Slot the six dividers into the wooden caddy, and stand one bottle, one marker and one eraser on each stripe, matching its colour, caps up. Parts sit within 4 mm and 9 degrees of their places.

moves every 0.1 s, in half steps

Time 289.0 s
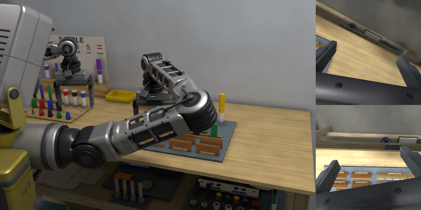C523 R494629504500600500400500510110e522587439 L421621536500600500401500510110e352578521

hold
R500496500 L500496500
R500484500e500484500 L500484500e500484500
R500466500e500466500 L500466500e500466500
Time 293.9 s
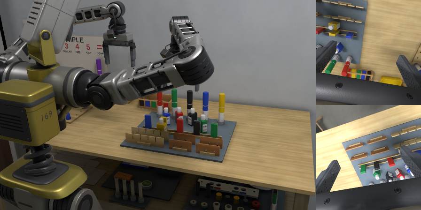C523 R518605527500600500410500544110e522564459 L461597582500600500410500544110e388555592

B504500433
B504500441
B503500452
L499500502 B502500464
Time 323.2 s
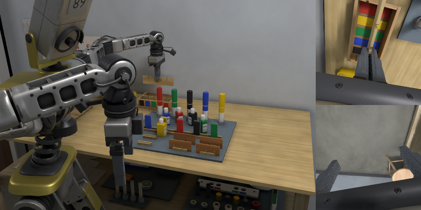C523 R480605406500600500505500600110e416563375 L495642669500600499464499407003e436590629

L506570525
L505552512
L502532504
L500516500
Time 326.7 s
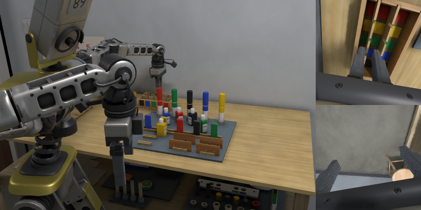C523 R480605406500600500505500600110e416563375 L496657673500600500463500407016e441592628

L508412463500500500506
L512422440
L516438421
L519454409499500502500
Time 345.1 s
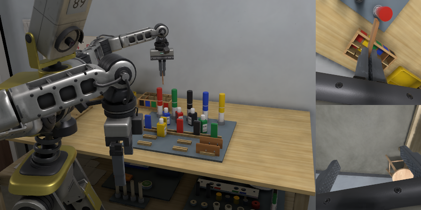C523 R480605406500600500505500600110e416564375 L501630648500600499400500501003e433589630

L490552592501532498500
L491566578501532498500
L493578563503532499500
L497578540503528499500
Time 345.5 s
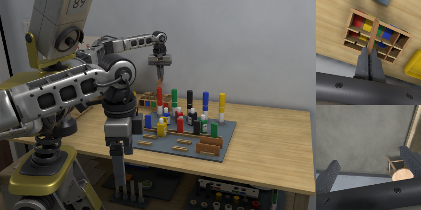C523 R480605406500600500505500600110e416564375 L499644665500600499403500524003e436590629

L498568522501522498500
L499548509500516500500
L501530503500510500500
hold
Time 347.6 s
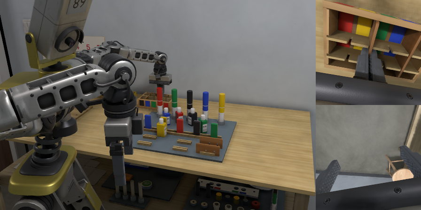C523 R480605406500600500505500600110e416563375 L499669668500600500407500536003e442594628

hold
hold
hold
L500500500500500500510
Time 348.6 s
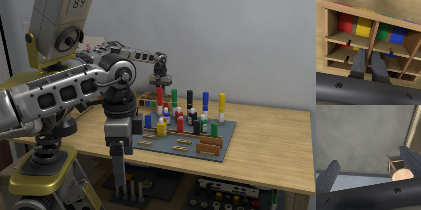C523 R480605406500600500505500600110e416563375 L499669668500600500407500536013e442594628

L500470500
L500448500500498500500
L500430496500494500503
L507416481500482500500
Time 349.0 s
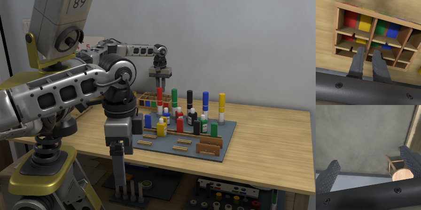C523 R480605406500600500505500600110e416563375 L499657668500600501406500533016e439592629

L516412461500472500504
L528424440500468500500
L534440423499468502500
L539456411497468501500
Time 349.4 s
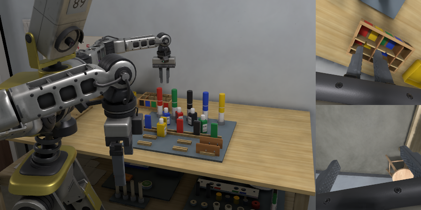C523 R480605406500600500505500600110e416563375 L505641654500600501401500510020e437590629

L542468406498468499500
L544478403500468500500
L545484401499466502503
L543490400497466501500
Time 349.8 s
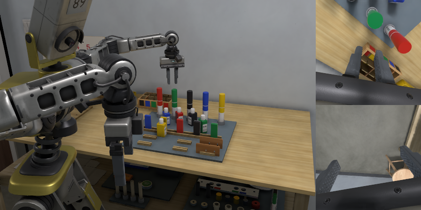C523 R480605406500600500505500600110e416563375 L514637633500600500401500486023e442590628

Re500500500 L543496400498468499500e539492488
L542498402500468500500
L544498403500466500500
L544502403500466500500
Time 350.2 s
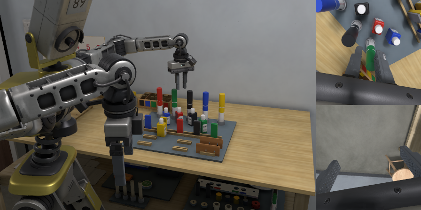C523 R480605406500600500505500600110e416563375 L523636612500600501407500463023e451588625

L545504401500466500500
L543504400498468499500
L543506400498468499500
L544508403500466500500
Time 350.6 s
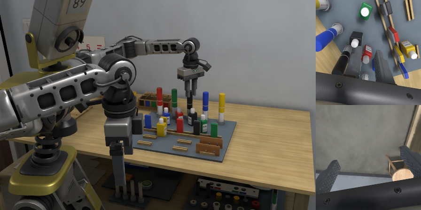C523 R480605406500600500505500600110e416563375 L533637590500600500419500441023e464588619

L544510403500466500500
L543514404500468500500e560498450
L543520404500468500500e559500444
L543526404498466499500e556506440
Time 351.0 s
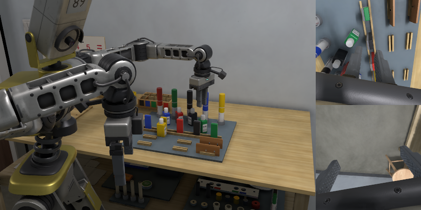C523 R480605406500600500505500600110e416563375 L542641569499600500436500424023e478588607

L541536408498466499500e554512437
L538548416501468498500
L533558424501470498500
L523562446500474500500
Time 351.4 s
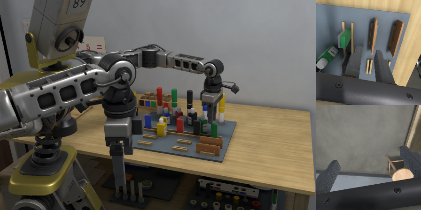C523 R480605406500600500505500600110e416563375 L550652552500600500455500411023e489592593

L514562469500478500500
L506548485498484499500
L503528495499490497500
L500512500
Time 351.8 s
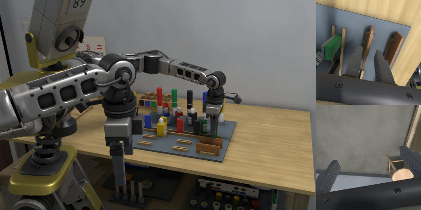C523 R480605406500600500505500600110e416563375 L551660549500600500465500406023e491597588

L500504500500500500500
hold
hold
L500506500
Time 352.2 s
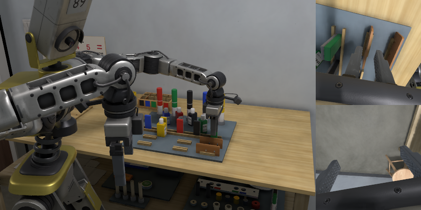C523 R480605406500600500505500600110e416563375 L551661549500600500465500406023e491597588

L499514502
L499524502
L499528502
L500528500
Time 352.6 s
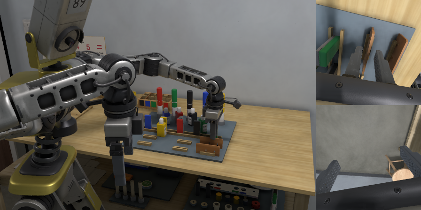C523 R480605406500600500505500600110e416563375 L551666549500600500465500406023e491599588

L500524500
L500520500
L500514500
L500508500
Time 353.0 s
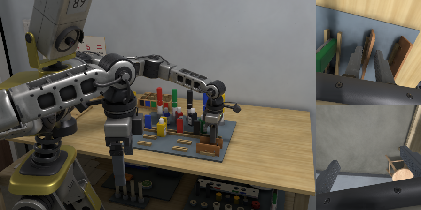C523 R480605406500600500505500600110e416563375 L551670549500600500465500406023e491601587

hold
hold
L500500500500500500477
hold
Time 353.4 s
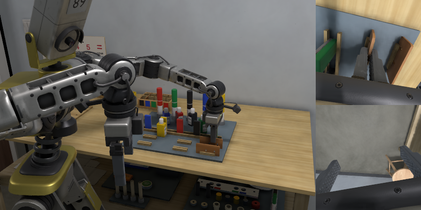C523 R480605406500600500505500600110e416563375 L551670549500600500465500406006e491602587

hold
hold
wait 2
L500488500
L500470500
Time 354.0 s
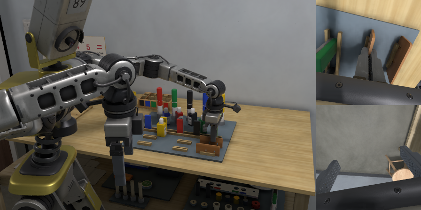C523 R480605406500600500505500600110e416563375 L551668549500600500465500406003e491601587

L502446501500496500500
L500426504500492500500
L492414518500482500500
L484410539500474500500
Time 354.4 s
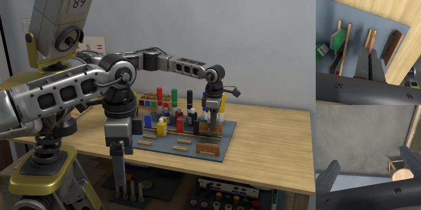C523 R480605406500600500505500600110e416563375 L550652552500600500474500403003e490595591

L476418560500470500500
L471432573499468502500
L468448586499468502500
L467456592499468502500
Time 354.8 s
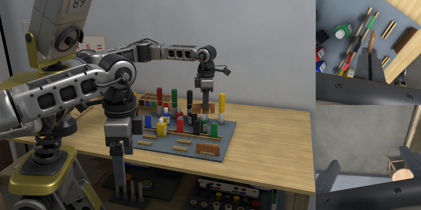C523 R480605406500600500505500600110e416563375 L543638569500600500497500400003e482589603

L463464594500468500500
L462470596502468501500
L463478599502468501500
L464480597500468500500
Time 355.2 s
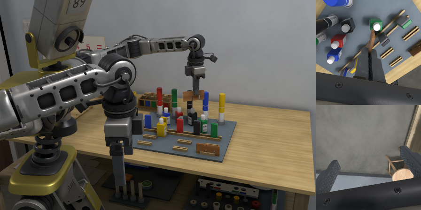C523 R480605406500600500505500600110e416563375 L535632589500600500521500402003e470587614

L463482599500470500500
L463484599500470500500
L461488600502468501500
L461492600501468503500
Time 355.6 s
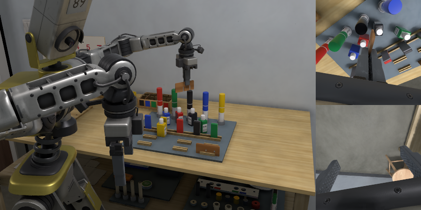C523 R480605406500600500505500600110e416563375 L528629608500600500541500409003e458587622

L461494600500468500500
L461496600500468500500
L461502600500468500500
L463508599500470500500
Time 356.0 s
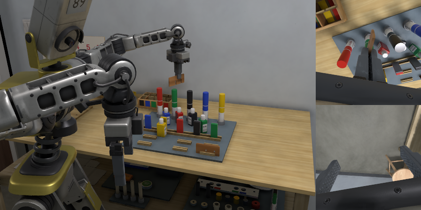C523 R480605406500600500505500600110e416563375 L519629633500600499564499423003e449588626

L463514599502470501500
L463522599502468501500
L465534595500468500500
L467546587501468498500
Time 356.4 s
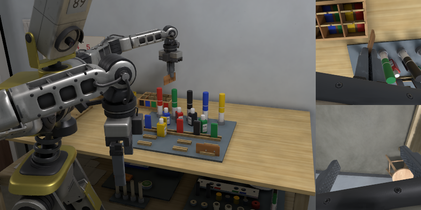C523 R480605406500600500505500600110e416563375 L511635653500600499580499440003e444589627

L472562574502470501500
L478574561502470501500
L485576540501474498500
L492566521501478498500
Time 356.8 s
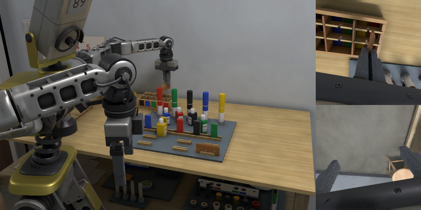C523 R480605406500600500505500600110e416563375 L507650665500600500591500458003e445591627

L497548510500484500500
L499530502500492500500
L500512500
hold
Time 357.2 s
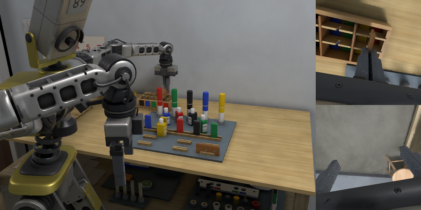C523 R480605406500600500505500600110e416563375 L506656665500600500593500463003e445593627

L500500500500500500500
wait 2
L500504500
L503508499
L503510499502498501500
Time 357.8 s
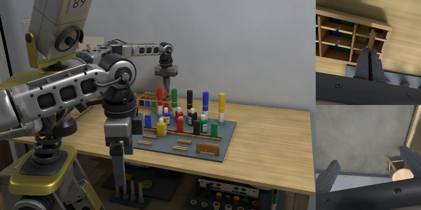C523 R480605406500600500505500600110e416563375 L506657665500600500593500463003e446593627

L500510500
L500510500500500500500
L500514500
L500518500
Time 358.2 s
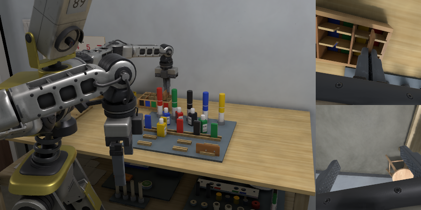C523 R480605406500600500505500600110e416563375 L507659665500600500593500464003e446594627

L500522500
L500526500
L500530500
L500530500
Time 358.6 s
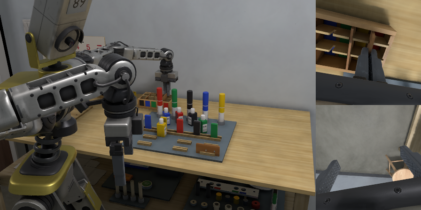C523 R480605406500600500505500600110e416563375 L507664665500600500593500464003e447595626

L499526502
L500518500
L500512500
hold
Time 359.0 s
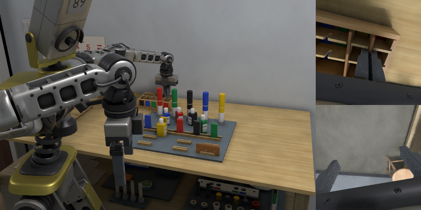C523 R480605406500600500505500600110e416563375 L507669665500600500593500464003e448597626

hold
hold
L500500500500500500510
hold
hold
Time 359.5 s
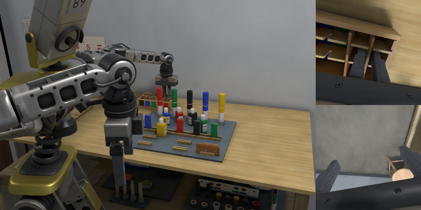C523 R480605406500600500505500600110e416563375 L506669665500600500593500464013e448597626

hold
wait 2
L500486500
L501470498500502500500
L502448497500508500500
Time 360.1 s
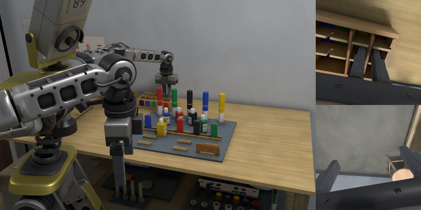C523 R480605406500600500505500600110e416563375 L506666665500600500593500463013e448596626

L503430490500516500505
L507416476500524500500
L512410456500528500508
L518420434499530502500
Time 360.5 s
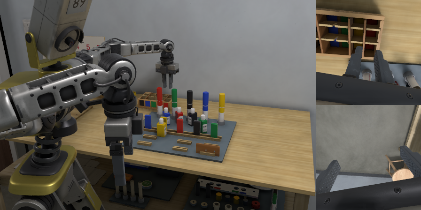C523 R480605406500600500505500600110e416563375 L508649660500600500586500449022e443592628

L525436419499530502500
L529454408500530500500
L531468400500530500500
L532478396497532501500
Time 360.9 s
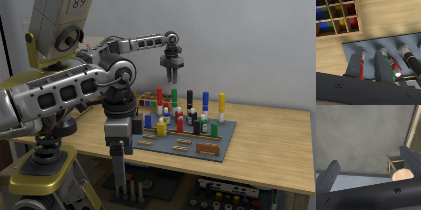C523 R480605406500600500505500600110e416563375 L514638641500600501572501431022e443590628

L532486396497532501500
L532494396500530500500
L530500395500530500500e537498489
L532504396499530502500e541496485
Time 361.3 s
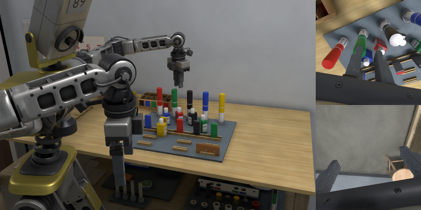C523 R480605406500600500505500600110e416563375 L520636618500600501554501416022e449590626

L532508396497530501500e548500482
L532512396498532499500e552502479
L532512396500532500500
L532510396500530500500
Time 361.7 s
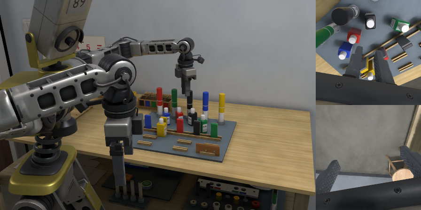C523 R480605406500600500505500600110e416563375 L527638596500600501533501406022e460590621

L532512396498530499500
L532514396498530499500
L532514396500530500500
L531516397500530500500
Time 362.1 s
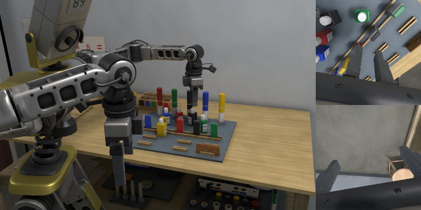C523 R480605406500600500505500600110e416563375 L534641573500600500511500401022e474592612

L531518397500530500500
L532522398500532500500
L531528400498532499500
L529538403498530499500
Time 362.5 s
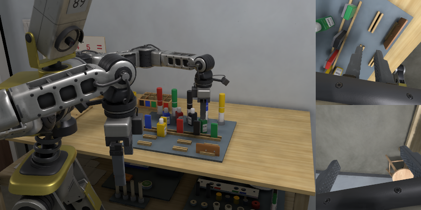C523 R480605406500600500505500600110e416563375 L541646551500600500488500401022e486594598

L526548413500528500500
L521554433500526500500
L513554454500522500500
L506544478498514499500
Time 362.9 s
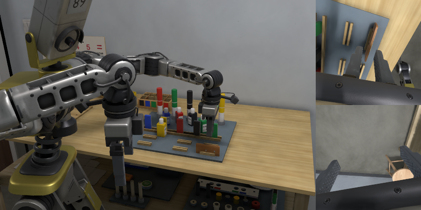C523 R480605406500600500505500600110e416563375 L545657536499600501469500405022e492599585

L502528492498508499500
L501514498
hold
hold
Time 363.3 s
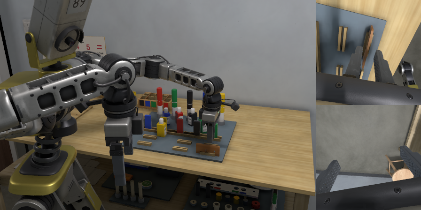C523 R480605406500600500505500600110e416563375 L545661535499600500465500406022e493601583

hold
L500506500501500498500
L500514500
L500524500
L500528500
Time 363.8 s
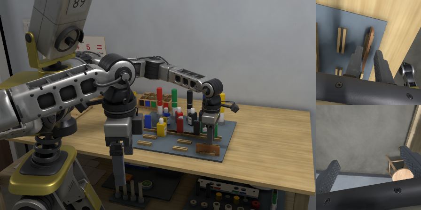C523 R480605406500600500505500600110e416563375 L546663535500600500465500406022e492602583

L500528500
L500524500
L499520502
L499516502
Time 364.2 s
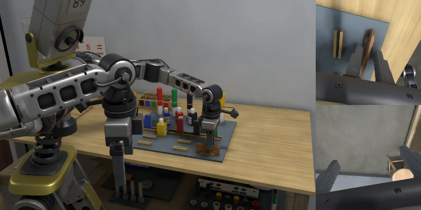C523 R480605406500600500505500600110e416563375 L545668535500600500465500406022e492605583

L500508500
L500504500
hold
L500500500500500500478
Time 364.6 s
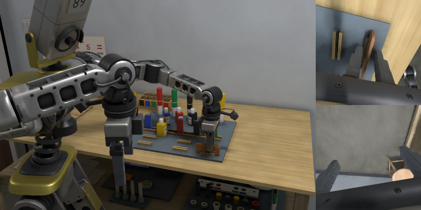C523 R480605406500600500505500600110e416563375 L545670535500600500465500406022e492605583

hold
hold
hold
hold
hold
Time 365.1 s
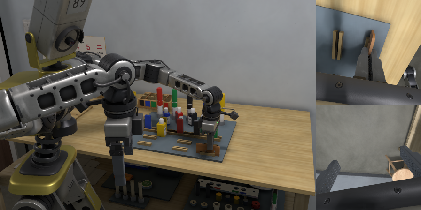C523 R480605406500600500505500600110e416563375 L545670535500600500465500406003e492605583

L500486500e503484502
L500468500e500480507
L499440502500496500500e502472508
L498420508500492500500
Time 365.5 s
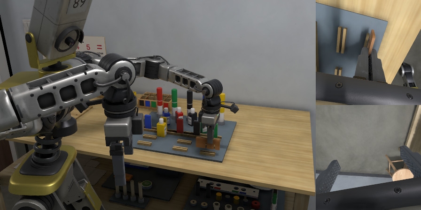C523 R480605406500600500505500600110e416563375 L545661535500600500467500406003e492601584

L490408524500482500500
L481410547499474502500
L474422568499472502500
L467434583500472500500
